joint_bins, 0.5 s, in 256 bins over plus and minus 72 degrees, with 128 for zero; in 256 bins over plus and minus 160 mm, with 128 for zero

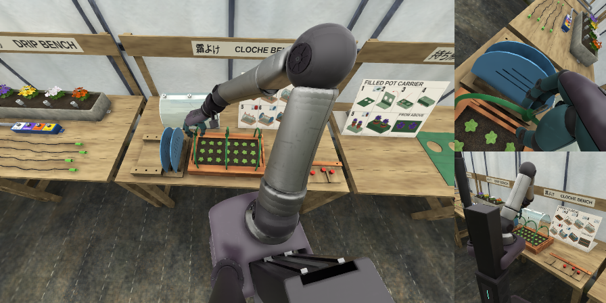R joints 20 32 35 109 36 36 -97, 470 180 191, -1 5 -100, 22 97 5, 28, tips 15 25 124, 24 68 125, 7 69 125, -10 41 66, -21 39 59. Torso joints 737. Base. Camera 8 140 787, 50 -11 -86, -21 -98 0

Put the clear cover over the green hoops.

128 117 127 123 126 141 138 85 128 126 128 128 130 128 128 130 128 128 128 128 128 128 128 128 128 128 128
